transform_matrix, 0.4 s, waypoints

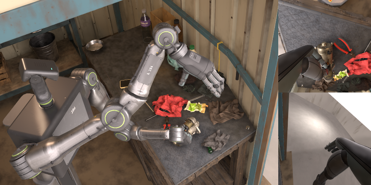R 703 97 847, 0 0 -100, 100 0 0, 114, tips 18 -13 147, 25 124 148, 5 125 149, -15 125 145, -33 123 122. L 520 459 119, -3 97 -26, -7 26 96, 0, tips 18 -45 148, 19 -66 149, 7 -52 88, -12 -48 78, -26 -47 71. Camera 902 -801 1727, -32 64 -70, 94 33 -13
right matrix: -0.001 1.000 -0.002 0.703 1.000 0.001 -0.002 0.097 -0.002 -0.002 -1.000 0.847; gripper: 0.114; thumb: 0.018 -0.013 0.147; index: 0.025 0.124 0.148; middle: 0.005 0.125 0.149; ring: -0.015 0.125 0.145; little: -0.033 0.123 0.122
left matrix: -0.997 -0.071 -0.027 0.520 -0.044 0.258 0.965 0.459 -0.062 0.964 -0.260 0.119; gripper: 0.000; thumb: 0.018 -0.045 0.148; index: 0.019 -0.066 0.149; middle: 0.007 -0.052 0.088; ring: -0.012 -0.048 0.078; little: -0.026 -0.047 0.071

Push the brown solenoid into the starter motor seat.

right matrix: -0.001 1.000 -0.001 0.703 1.000 0.001 -0.001 0.097 -0.001 -0.001 -1.000 0.847
left matrix: -0.997 -0.072 -0.027 0.519 -0.044 0.257 0.965 0.464 -0.062 0.964 -0.259 0.119; index: 0.019 -0.067 0.149; little: -0.025 -0.047 0.071
